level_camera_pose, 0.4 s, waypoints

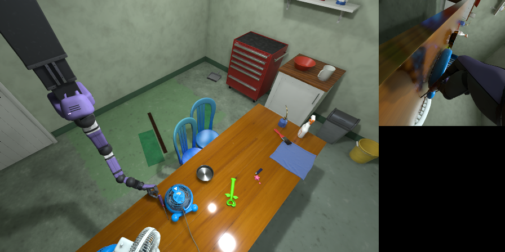R -261 1425 490, 54 38 -75, 81 0 58, 0, tips 15 44 119, 17 53 120, 7 33 73, -8 29 67, -17 31 59. Base. Camera 2238, 0 76 65, 100 0 0
R435856372554538425581500558000t500500500i500500500m500500500r500500500l500500500 B500500500

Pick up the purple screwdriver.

R435859373554538425581500558000t500500503i498511502m500504514r499503511l499501511 B500499500
